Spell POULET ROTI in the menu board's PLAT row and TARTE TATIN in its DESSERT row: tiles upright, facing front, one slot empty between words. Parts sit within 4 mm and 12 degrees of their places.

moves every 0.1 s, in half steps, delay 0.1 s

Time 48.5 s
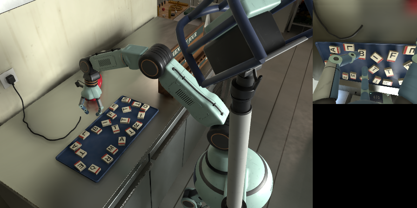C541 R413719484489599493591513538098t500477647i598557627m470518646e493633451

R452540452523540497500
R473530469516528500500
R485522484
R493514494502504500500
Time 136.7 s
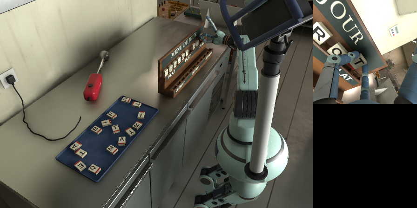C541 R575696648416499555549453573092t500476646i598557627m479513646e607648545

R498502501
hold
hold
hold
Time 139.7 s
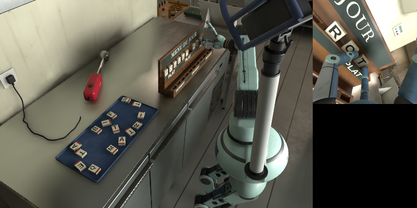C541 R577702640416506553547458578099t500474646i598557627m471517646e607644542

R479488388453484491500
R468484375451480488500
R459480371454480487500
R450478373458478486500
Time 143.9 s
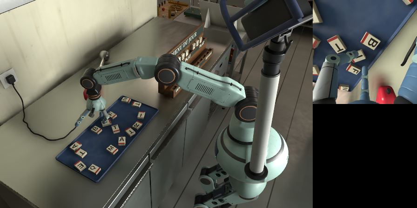C541 R426729485500600500416500555100t500474646i598557627m470517646e510649472

R502518500
R502522500502498500500
R500526500
R500526498
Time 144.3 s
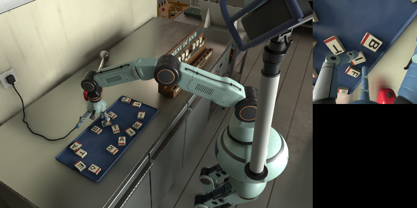C541 R426734485500600501416500554100t500474646i598557627m470517646e509650472

R500520500
R500512500
hold
hold
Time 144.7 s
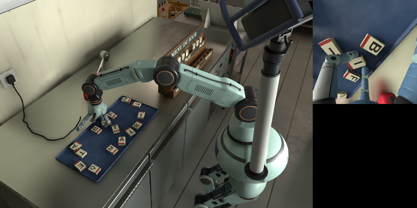C541 R426737485500600501416500554100t500474646i598557627m470517646e509651472

R500500500
hold
Rt500502500m508495500
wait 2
Rm504498500
Rt500502500m505497499
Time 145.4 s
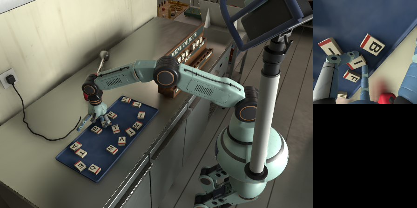C541 R426737485500600501416500554094t500475646i598557627m476514647e509651472

Rt500504499m507495499
Rt500505499m508494498
Rt500506499m507493498
Rt500507498m506492497
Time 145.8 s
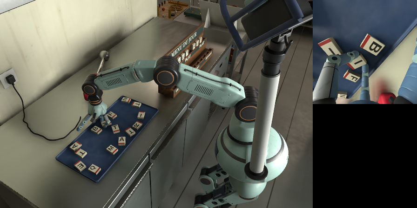C541 R426737485500600501416500554092t500475647i598557627m480514647e509651472

Rm505491496
hold
hold
R506490501
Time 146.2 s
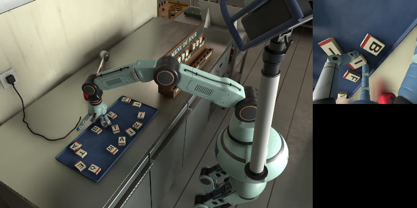C541 R426737485500600501416500554092t500475647i598557627m479513647e509651472

R514478501
R532458505497502497500
R551444512491504496500
R572434525481506495500
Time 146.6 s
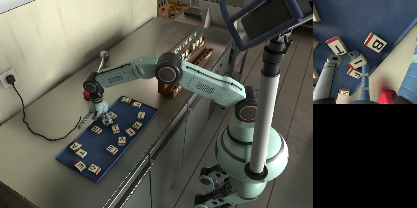C541 R431731485501600499416502555092t500475647i598557627m479513647e514641473

R590430536472508495500
R602430545472510497500
R607434552474514498500
R610440557478520499500
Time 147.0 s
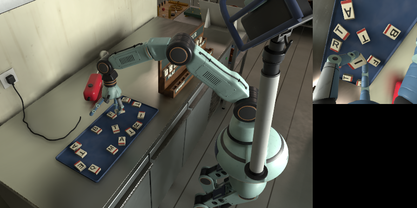C541 R451716493502598481420513559092t500475647i598557627m479513647e529623481

R613446562478522499500
R612452566479524501500
R611456570481528504500
R610460572484532506500
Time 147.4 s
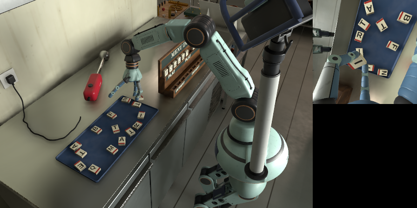C541 R474705506495594466431521569092t500475647i598557627m479513647e547610486

R609462576486534507500
R606468575487536509500
R603472578489538512500
R603474578493538513500
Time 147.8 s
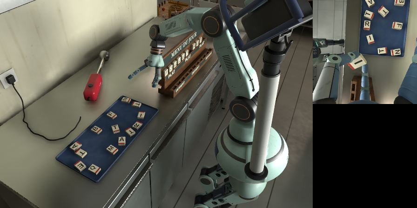C541 R497697521478589460449525583092t500475647i598557627m479513647e563602488

R602476580495540513500
R600480581496540516500
R597482583498540516500
R595486584500540516500
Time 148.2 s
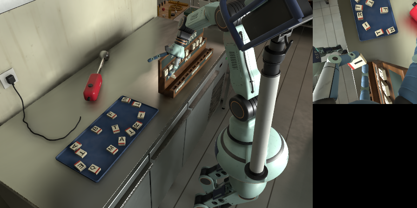C541 R519692539456583466473524593092t500475647i598557627m479513647e573599489

R596488589502540517500
R594490590504538517500
R591490592507536520500
R590492596509534521500
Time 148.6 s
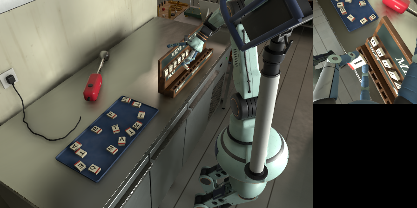C541 R539689559437576483498520598092t500475647i598557626m479513647e581600495

R587494599512532519500
R586498605516530520500
R586500607518526519500
R581504608520522519500
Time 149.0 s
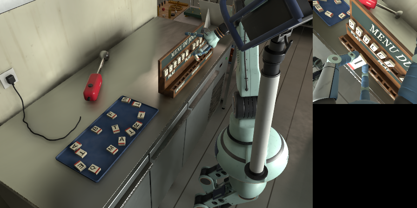C541 R558687581424565506518512598092t500475647i598557627m479513647e591604506

R576506613522520518500
R571508618526520519500
R564508618529518517500
R558512621531514516500
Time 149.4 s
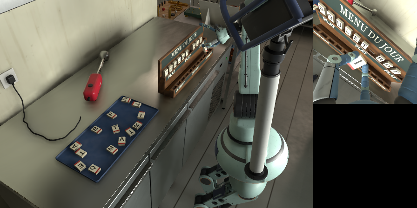C541 R575688606419551527531499595092t500475647i598557626m479513647e601614520

R549514621535512517500
R539518622539510516500
R528520622542508514500
R511522616542506514500
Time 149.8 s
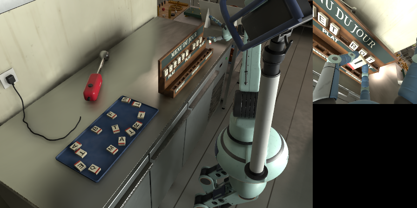C541 R585690633416533544539479590092t500475647i598557626m479513647e610632535

R496526610546506515500
R482526590543508517500
R473526570539506516500
R474518541526504510500
